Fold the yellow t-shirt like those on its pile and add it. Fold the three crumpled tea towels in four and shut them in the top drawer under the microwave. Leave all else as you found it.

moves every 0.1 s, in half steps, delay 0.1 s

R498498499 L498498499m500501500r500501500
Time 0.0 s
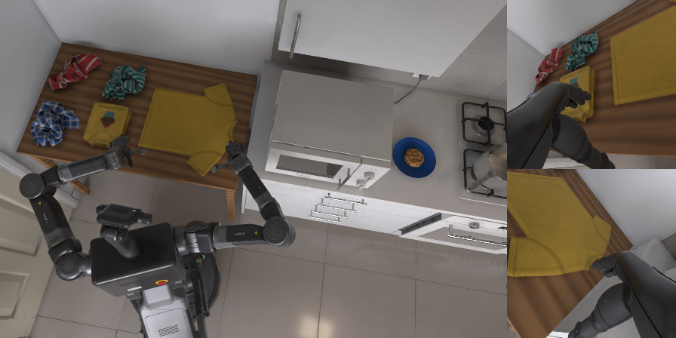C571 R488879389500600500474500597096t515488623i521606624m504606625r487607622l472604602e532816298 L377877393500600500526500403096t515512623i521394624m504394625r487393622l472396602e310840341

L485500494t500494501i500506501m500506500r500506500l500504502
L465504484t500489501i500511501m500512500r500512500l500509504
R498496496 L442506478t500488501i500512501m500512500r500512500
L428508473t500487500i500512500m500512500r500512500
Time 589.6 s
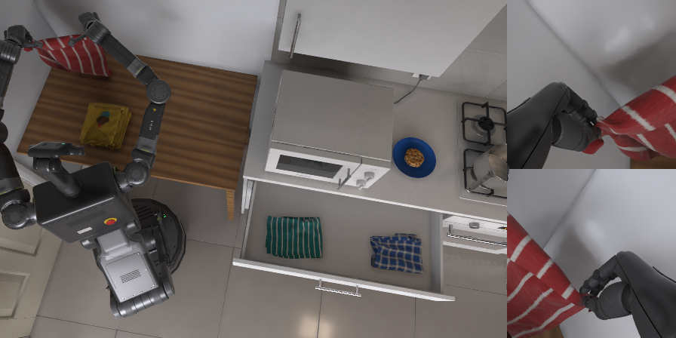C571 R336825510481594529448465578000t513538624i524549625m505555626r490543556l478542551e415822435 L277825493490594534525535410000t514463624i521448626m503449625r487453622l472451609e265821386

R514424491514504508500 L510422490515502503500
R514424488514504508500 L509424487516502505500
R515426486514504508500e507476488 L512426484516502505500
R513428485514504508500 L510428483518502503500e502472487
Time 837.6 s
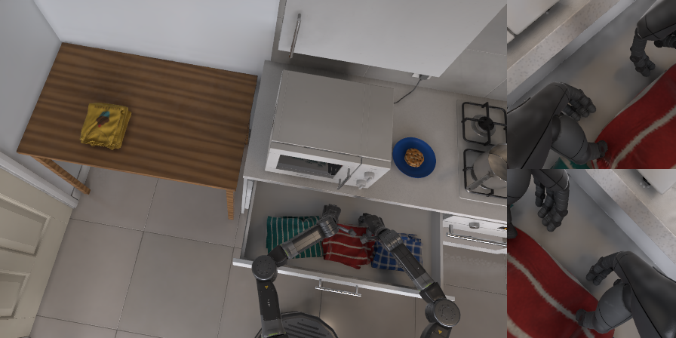C571 R640913323494600493490507599047t515516624i523578625m507578625r490540566l478539559e685853234 L606913331512599489464494407048t515485624i521422626m504422626r487421622l472420609e524866270

R500466497e500480500 L498466493
R499454494e501476498 L499454492
R500452490 L498450489
R501450486497500500500 L496450482496500502500
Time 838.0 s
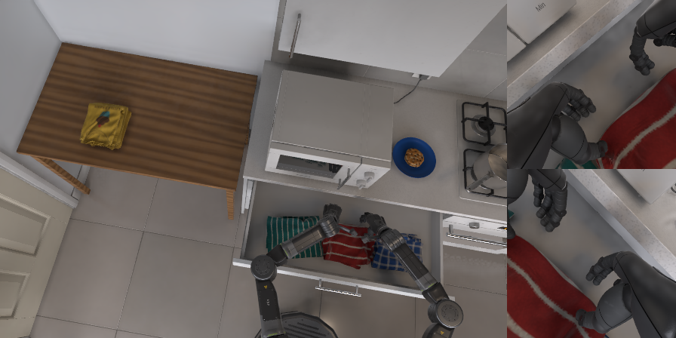C571 R640907322494600493490507599047t515516624i523578625m507578625r490540566l478539559e685849233 L605907330512599489464494407048t515485624i521422626m504422626r487421622l472420609e523864271

R501450481493502500500 L494452478495500504500
R504450474490502500500 L487450473494502505500
R510450465490500500500 L479450465491502506500e484470501
R515450456490500500500 L471450459491500506500e474468498
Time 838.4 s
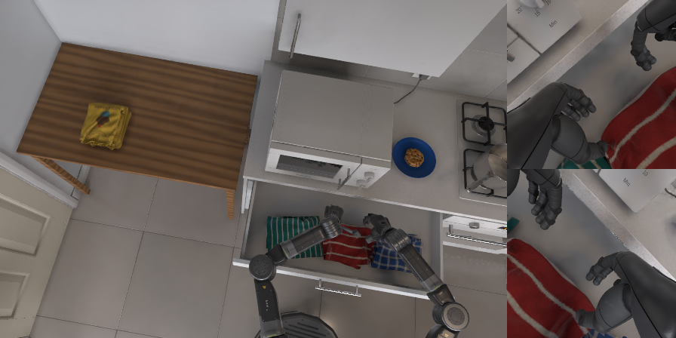C571 R641897318494599488491511599047t515516624i523578625m507578625r490540566l478539559e687844232 L603897326509598485463489408048t515485624i521422626m504422626r487421622l472420609e522859271

R518448449488500499500 L464452454490500507500
R520450445488502499500e524466478 L463452453490502507500
R522450447488502499500 L463450453490502507500
R521452451487500498500 L466450455488502506500
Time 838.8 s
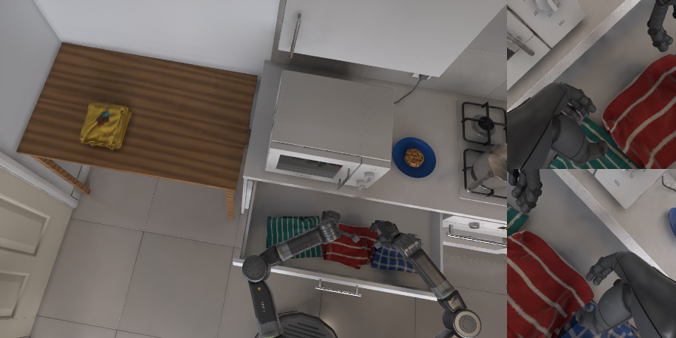C571 R645887308494598481492519598047t515516624i523578625m507578625r490540566l478539559e693838227 L596887316505597478464481409048t515485624i521422626m504422626r487421622l472420609e515853270

R519450454486498499500 L468450459487502508500
R518452459484498501500 L468452462487502508500
R517454460484500501500 L470454463488502506500
R516456462486500502500 L472456464488500506500
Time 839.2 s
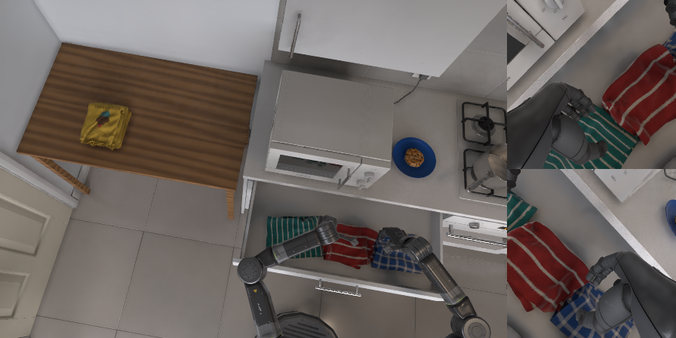C571 R649877298494596471491528595047t515516624i523578625m507578625r490540566l478539559e696833223 L589878308500595470464472411048t515485624i521422626m504422626r487421622l472420609e511848269

R516458462487500501500 L470458466488500506500
R516462465487500501500 L474462468488502506500
R514464468490500500500 L476466472489502505500
R513470472490500500500 L478470476490502503500
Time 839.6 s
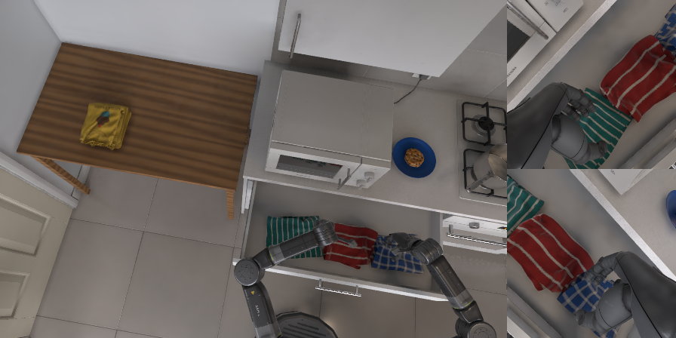C571 R652869291494593463491537593047t515516624i523578625m507578625r490540566l478539559e698829220 L583869301496592462464463414048t515485624i521422626m504422626r487421622l472420609e509845268

R509476477492498501500e501482491 L483474480492500504500
R505484486e499486494 L489484487
R502492494498500499500e498496499 L498492493
hold
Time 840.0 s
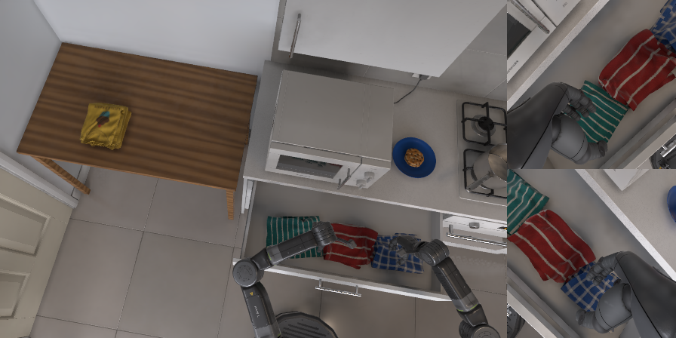C571 R654865287494591459490541591047t515516624i523578625m507578625r490540566l478539559e699826218 L580865298494591458465459416048t515485624i521422626m504422626r487421622l472420609e508842267

hold
B499500500
B491499500
B477497500
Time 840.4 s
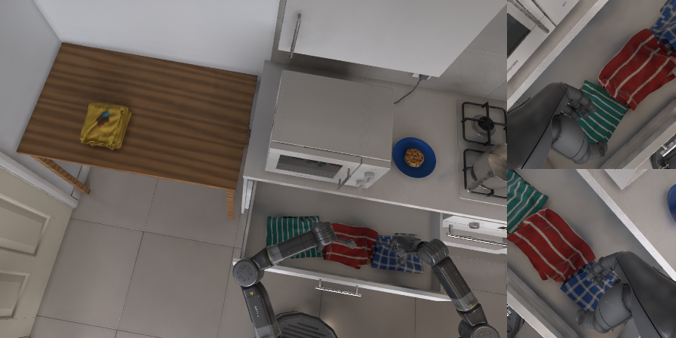C571 R654865287494591458491541591047t515516624i523578625m507578625r490540566l478539559e699826218 L580865298494591458465459416048t515485624i521422626m504422626r487421622l472420609e508842267

B467496500
B468496500
B480498500
hold
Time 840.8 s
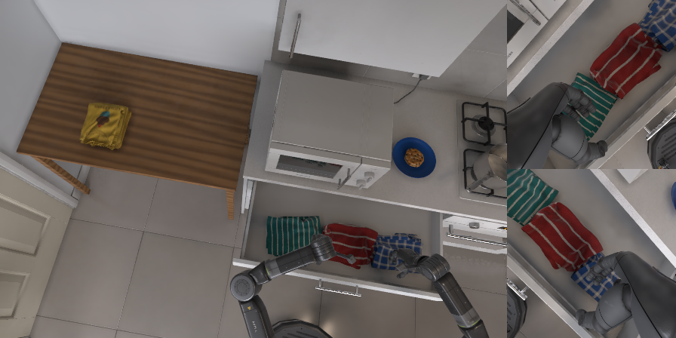C571 R652864273494591459491540591047t515516624i523578625m507578625r490540566l478539559e698826207 L578864283494591459465460415048t515485624i521422626m504422626r487421622l472420609e506842256

hold
hold
hold
L497490488
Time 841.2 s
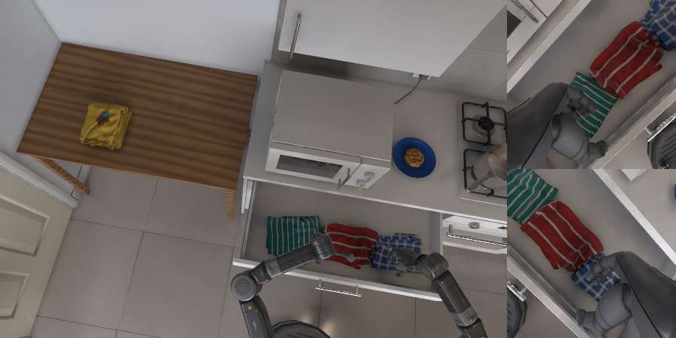C571 R652866276494590458491542590047t515516624i523578625m507578625r490540566l478539559e697827206 L578866287494590458465458416048t515485624i521422626m504422626r487421622l472420609e506842255

hold
hold
hold
hold
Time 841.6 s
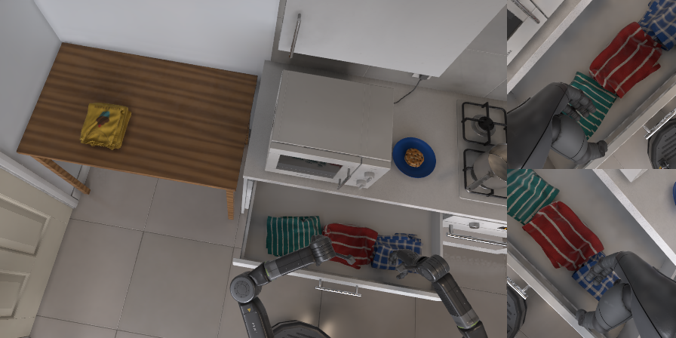C571 R652865274494591458491541591047t515516624i523578625m507578625r490540566l478539559e697826206 L578865285494591458465459416048t515485624i521422626m504422626r487421622l472420609e506842255

hold
R494496488503500500500t500504500i501497500m500496500
R487496478506502499500t500505500i501495500m500495500
R481498471506502499500t500505500m500495500
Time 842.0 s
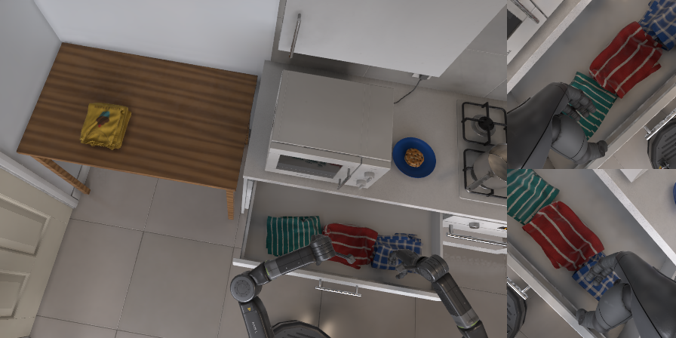C571 R651865273494591459491540591043t515518624i524576625m507576625r490540566l478539559e697826205 L578865285494591458465459416048t515485624i521422626m504422626r487421622l472420609e506842255

R478500469506504499500t500504500i500496500m500495500
R473502466507504498500t500504500i500496500m500495500
R469504460510504497500t500504500i500496500m500495500
R467506456511504498500t500504500i500496500m500495500
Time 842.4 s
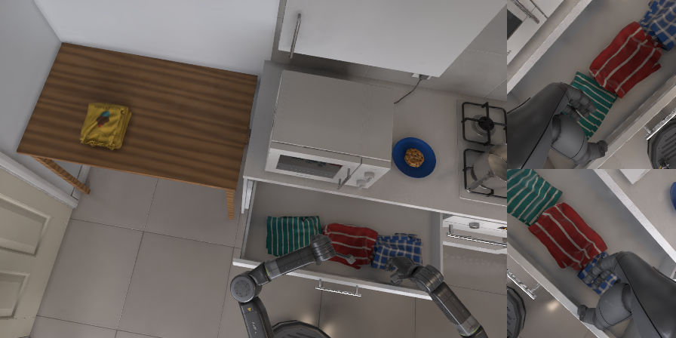C571 R646866267495593464494536593032t515523624i524571625m507570625r490540566l478539559e700826202 L578865285494591458465459416048t515485624i521422626m504422626r487421622l472420609e506842255

R466506455511504498500t500504500i500496500m500495500
R463508456511506498500t500504500i500496500m500495500e506486485
R460512456511506498500t500504500i500496500m500495500e504486488
R460516456512506497500t500505500i500496500m500495500
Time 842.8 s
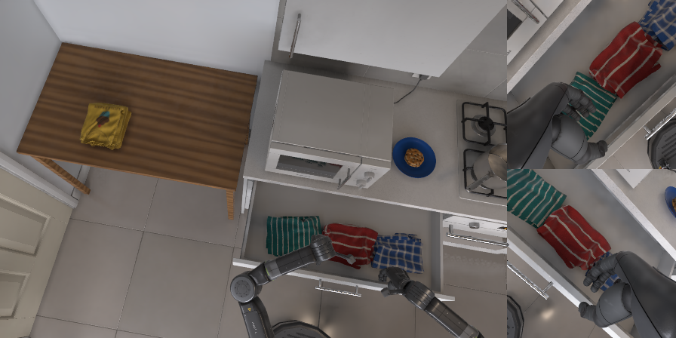C571 R639868259495596472498528596022t515528624i524566625m507564625r490540566l478539559e703824198 L578865285494591458465459416048t515485624i521422626m504422626r487421622l472420609e506842255

R460518456512506497500t500505500i500496500m500495500
R459522458512506497500t500504500i500496500m500495500
R456526458512506497500t500505500i500495500m500495500
R455534460512506497500t500505500i500495500m500495500
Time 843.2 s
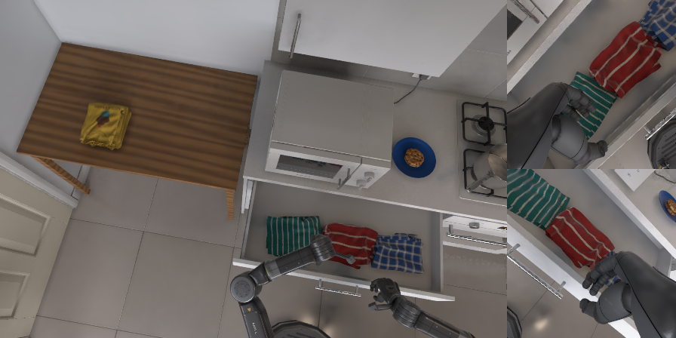C571 R631873251496598481503519598011t515533625i524561625m507557625r490540566l478539559e703823198 L578865285494591458465459416048t515485624i521422626m504422626r487421622l472420609e506842255

R452544460512506497500t500505500i500495500m500495500
R458550467512506497500t500505500i500495500m500495500
R463554473512506497500t500505500i499495500e470504535
R475556480512504497500t499505500i499495500
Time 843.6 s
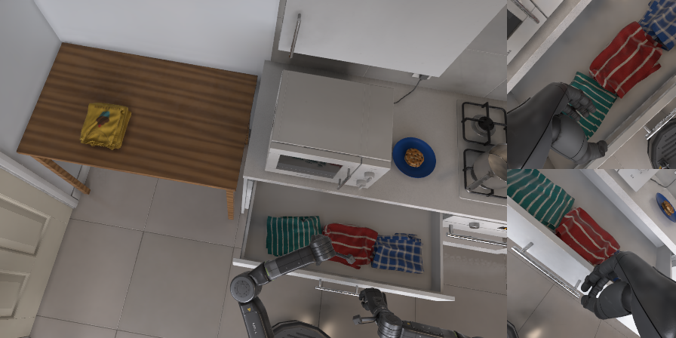C571 R622882244498600490507510599000t516539625i524555625m507551626r490540566l478539559e698823203 L578865285494591458465459416048t515485624i521422626m504422626r487421622l472420609e506842255

R485554487510504497500t500510497i499495499m499495498r500500499l501500499
R491552491508502499500t502522490i498490495m499490494r500500497l501501498
R493552492507500500500t502522490i497490495m499490494l501501497
R495554494506500499500t501515494i498493497m499493496r500500497
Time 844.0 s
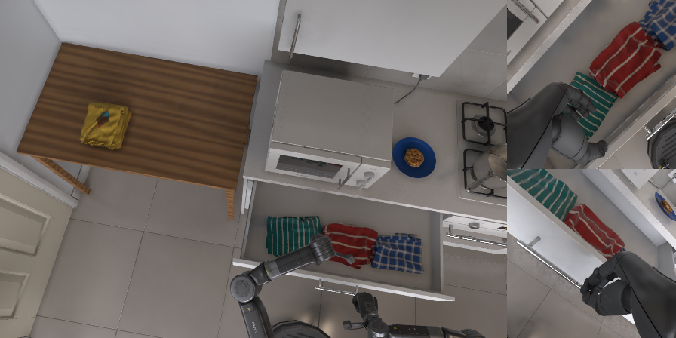C571 R619894242500600497509503600000t516544624i524551625m507549625r490540564l479539558e694826209 L578865285494591458465459416048t515485624i521422626m504422626r487421622l472420609e506842255

R496552495506500499500t500506498i499497499m498497498r500500497l501500498e491528519
R498548496t500501499i500499500m498500500r500500497l500500498
R498546496504500501500t500501499r500500497l500500498
R500544497504500501500r500501498l500501498
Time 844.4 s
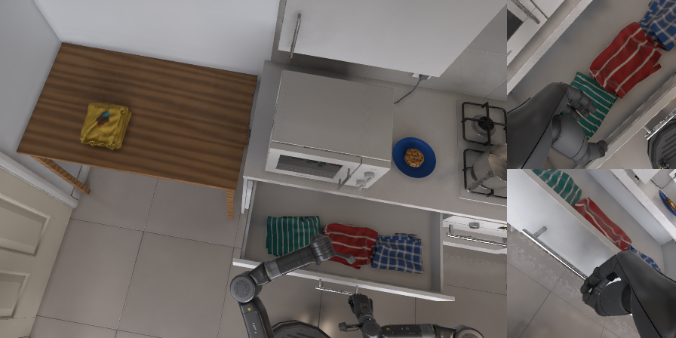C571 R618905241500600500509500600000t516543624i524552625m505550625r490540561l479540555e692832213 L578865285494591458465459416048t515485624i521422626m504422626r487421622l472420609e506842255

R500538497504500501500l500501499
R500530497503500500500r500501500
R500524497503500500500l500500501
R501512498
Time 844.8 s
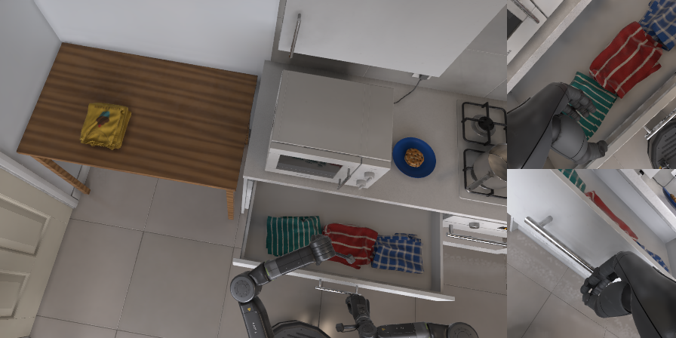C571 R618913241500600503509497600000t515543624i524552625m505550625r490541560l478541554e691839215 L578865285494591458465459416048t515485624i521422626m504422626r487421622l472420609e506842255

Rt501503499m501499499r500500501
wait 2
R500498500
R500498503
R501498506503500500500m500498499
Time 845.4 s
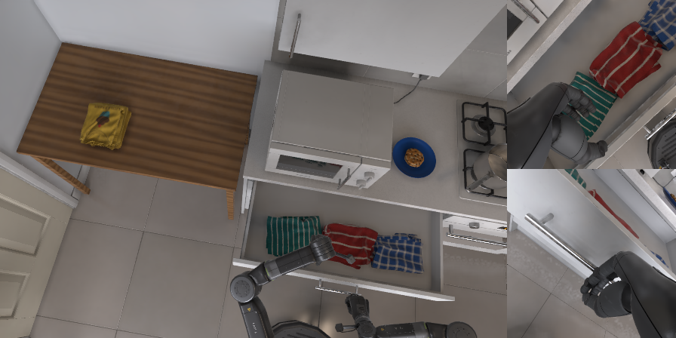C571 R618914241500600503509497600000t516543624i524552625m506550625r490541560l478541555e691841215 L578865285494591458465459416048t515485624i521422626m504422626r487421622l472420609e506842255

R502498507i499498499e497494500
R503498510503500500500
R504498515503500500500
R503498520506500499500m500499500
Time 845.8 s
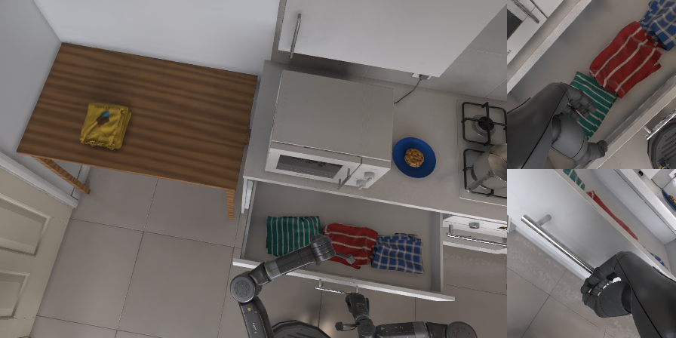C571 R618914243500600505509495599000t516542624i523552625m506549624r490541561l478541555e690840215 L578865285494591458465459416048t515485624i521422626m504422626r487421622l472420609e506842255

R506498526506500499500
R506498532507500500500m500502501
R505498534507500500500
R507500535508500499500
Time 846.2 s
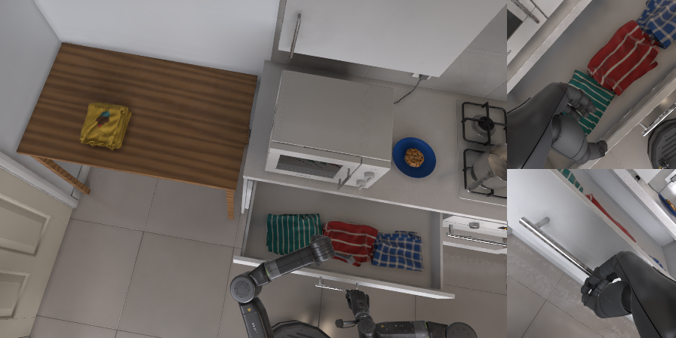C571 R619914248501600508509492599000t516541624i523551625m506547624r490541561l478541555e691841215 L578865285494591458465459416048t515485624i521422626m504422626r487421622l472420609e506842255

R506500536508500499500e499498502
R508500540508500499500m500502501
R508498543510502500500
R509498546511502498500t501504499m500503501
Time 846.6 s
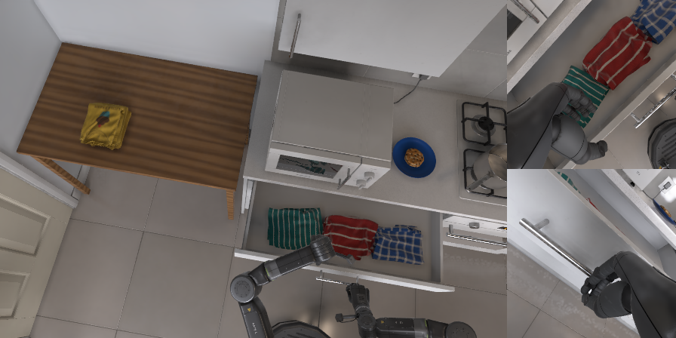C571 R620914255501599514509486599000t516541624i523551625m506547624r490541561l478541555e690841215 L578865285494591458465459416048t515485624i521422626m504422626r487421622l472420609e506842255

R509498546513500499500
R509500549513500499500e499504502
R511500550513500499500
R509500551513500499500m500503501
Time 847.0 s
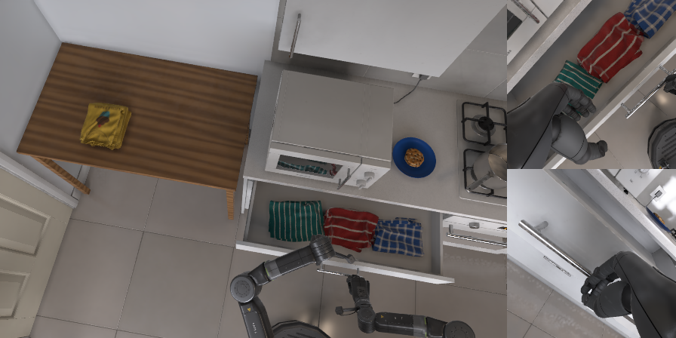C571 R621914264502598522509478597000t516541624i523552625m506547624r490541561l478541555e690842216 L578865285494591458465459416048t515485624i521422626m504422626r487421622l472420609e506842255

R508500553513500499500
R509500556514500498500
R510500557514500498500t501503498e492508507
R510500557516500499500m500503501e492508507
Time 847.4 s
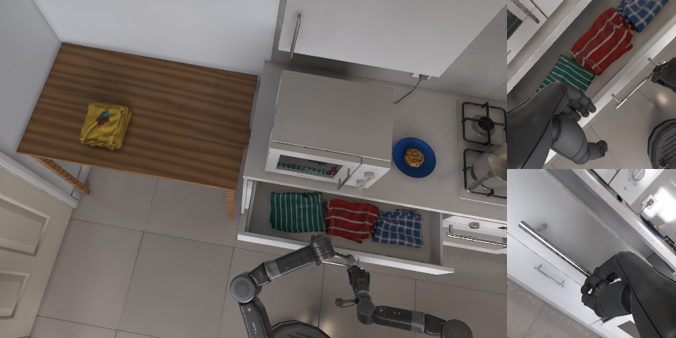C571 R622914275503595530509470595000t516541624i523552625m505547624r490541561l478541555e689845217 L578865285494591458465459416048t515485624i521422626m504422626r487421622l472420609e506842255

R510498557514500501500e492510507
R510498557513500499500e490514507
R510498557514500498500e490516507
R510498557516500499500e487516508
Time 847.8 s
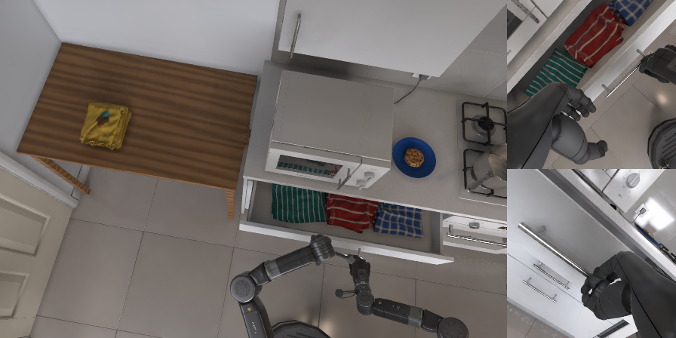C571 R624915287503592538508461592000t516541623i523551625m505546623r490541561l478541555e688847218 L578865285494591458465459416048t515485624i521422626m504422626r487421622l472420609e506842255

R510500557516500499500e486518509
R511500560516500499500e486518509
R511500560513500499500
R510498557513500499500
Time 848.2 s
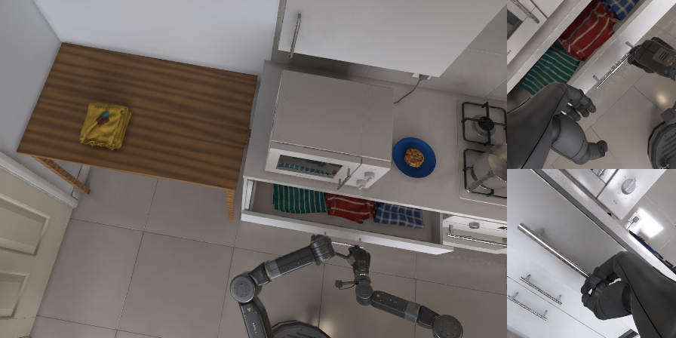C571 R626915298504588548508452587000t516541623i523551625m505546623r490541561l478541555e685850220 L578865285494591458465459416048t515485624i521422626m504422626r487421622l472420609e506842255

R510498554511500498500
R508498553511500498500e479516512
R508498553510500500500e476514512
R508498553510500500500e477516511
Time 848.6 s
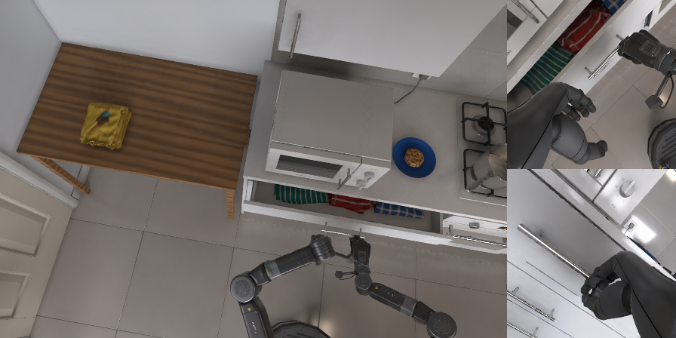C571 R628915310505584554507446584000t516541623i523551625m505546623r490541561l478541555e682854222 L578865285494591458465459416048t515485624i521422626m504422626r487421622l472420609e506842255

R509498551510500500500e477518511
R508498550511500498500e477520511
R507498548510500500500e476520510
R507496545510500500500e476518510
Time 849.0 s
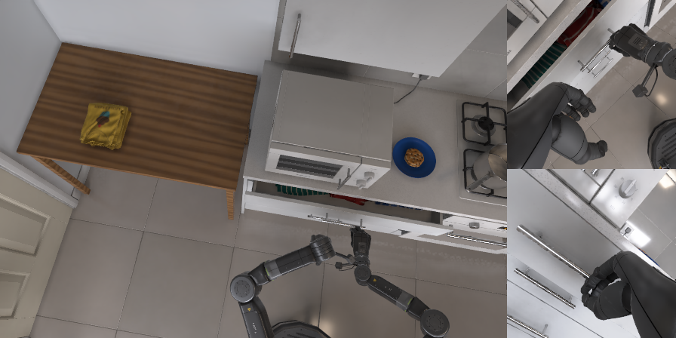C571 R629916320506580560507440580000t516541623i523551625m505546623r490541561l478541555e678857224 L578865285494591458465459416048t515485624i521422626m504422626r487421622l472420609e506842255

R507496542508500499500t500504499
R508498540508500499500
R506498539507500500500
R506498536507500500500
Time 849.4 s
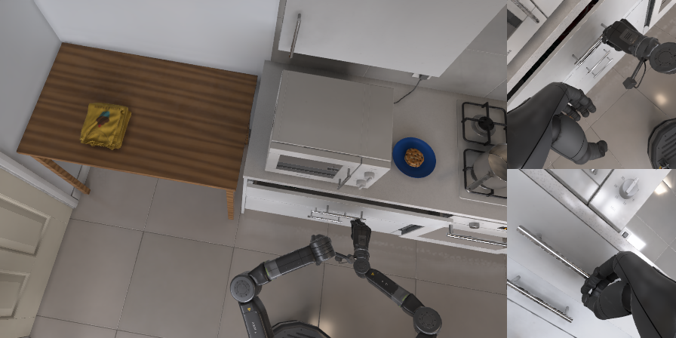C571 R630916329506576564507436576000t516541623i523551625m505546623r490541561l478541555e673861225 L578865285494591458465459416048t515485624i521422626m504422626r487421622l472420609e506842255

R505496534507500500500
R505496531507500500500
R504496528506500499500
R505496524506500499500e472508507
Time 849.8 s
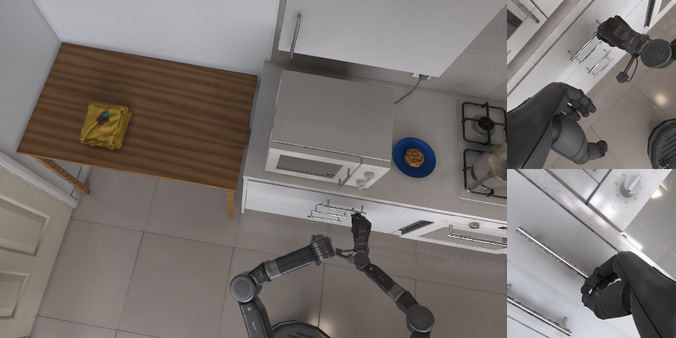C571 R632916336506573568507432573000t516541623i523551625m505546623r490541561l478541555e668865227 L578865285494591458465459416048t515485624i521422626m504422626r487421622l472420609e506842255

R505496521
R503496517503500500500
R502496514503500500500
R501496508t501503499
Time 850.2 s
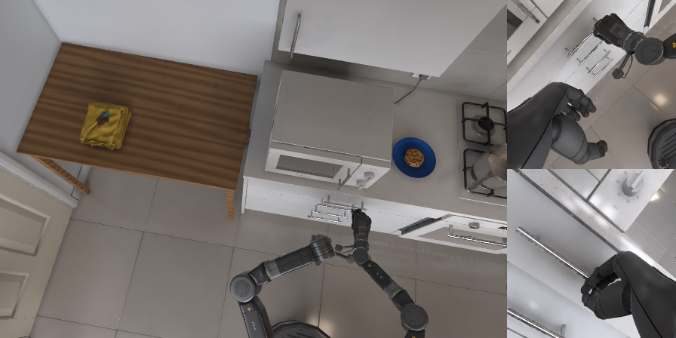C571 R632916341507572569507430571000t516541623i523551625m505546623r490541561l478541555e664866228 L578865285494591458465459416048t515485624i521422626m504422626r487421622l472420609e506842255

R501496506
hold
hold
hold
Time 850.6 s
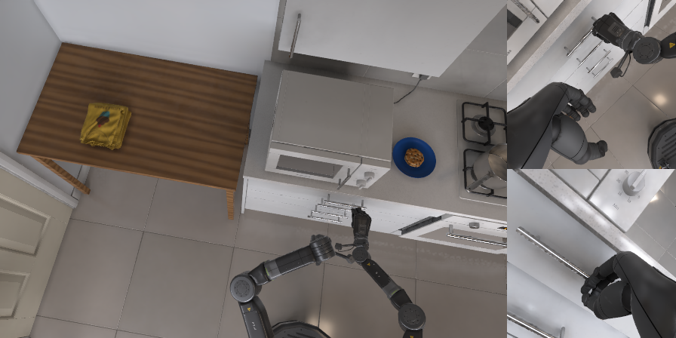C571 R632916342507571570507430571000t516541623i523551625m505546623r490541561l478541555e663867228 L578865285494591458465459416048t515485624i521422626m504422626r487421622l472420609e506842255

R502494501
R502494504
R501494506
R502494507
R502494507
R502496507
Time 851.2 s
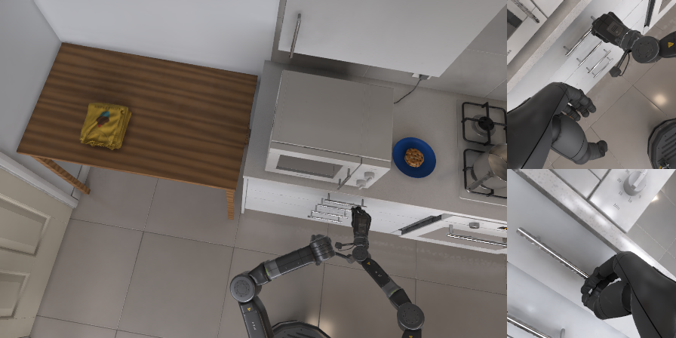C571 R632916344507571570507430571000t516541623i523551625m505548624r490541561l478541555e661867228 L578865285494591458465459416048t515485624i521422626m504422626r487421622l472420609e506842255

R502498507
R502496507
R502496507
R501496506m501500500
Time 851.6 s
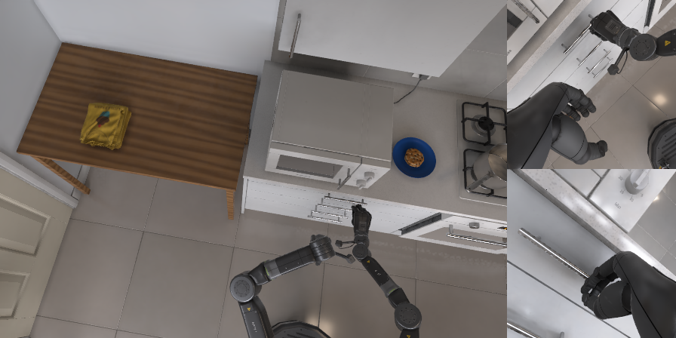C571 R633915346507571570507430571000t516542623i523552625m505549624r490541561l478541555e659868228 L578865285494591458465459416048t515485624i521422626m504422626r487421622l472420609e506842255

R502498504
R502498501
hold
Rm500501501
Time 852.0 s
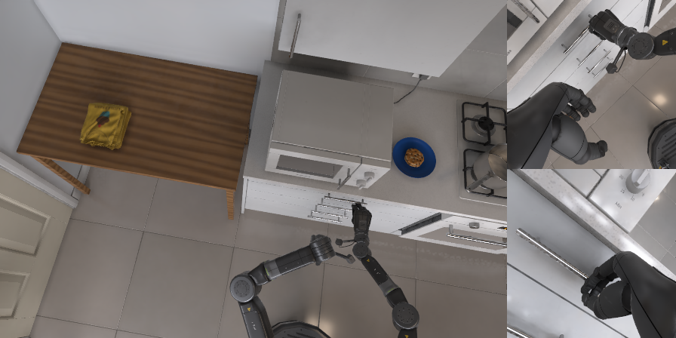C571 R633915347507571570507430571000t517542623i523552625m506548624r490541561l478541555e657869229 L578865285494591458465459416048t515485624i521422626m504422626r487421622l472420609e506842255

hold
hold
R498496472
R496494440e563476489
R496490420e576470484
